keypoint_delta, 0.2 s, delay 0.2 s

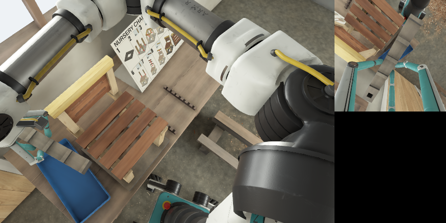R -288 579 144, 2 100 2, -46 3 -89, 31, tips 0 -30 199, 12 13 196, -11 13 196. Base. Camera 966, 7 92 40, 100 -8 0

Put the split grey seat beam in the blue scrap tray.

R468608463496500485501499517t500517496i495491497m505490497 B500500500
